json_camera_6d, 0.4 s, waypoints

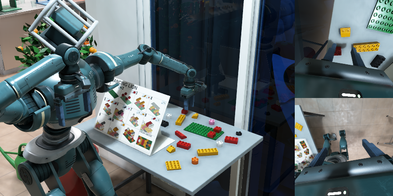R -239 56 1243, 3 91 41, -55 36 -76, 110. L 238 47 2151, 3 92 40, -63 33 -70, 47. Base. Camera 988, -3 -91 -41
{"right": {"position": [-0.239, 0.056, 1.243], "rotation": [0.836, 0.201, -0.510, -0.547, 0.357, -0.757], "gripper": 0.110}, "left": {"position": [0.238, 0.047, 2.151], "rotation": [0.772, 0.236, -0.590, -0.635, 0.327, -0.700], "gripper": 0.047}, "base": [0.000, 0.000, 0.000]}

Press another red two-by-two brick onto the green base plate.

{"right": {"position": [-0.239, 0.056, 1.243], "rotation": [0.836, 0.200, -0.510, -0.547, 0.357, -0.757], "gripper": 0.110}, "left": {"position": [0.217, 0.039, 2.186], "rotation": [0.910, 0.140, -0.390, -0.413, 0.380, -0.828], "gripper": 0.047}, "base": [0.000, 0.000, 0.000]}
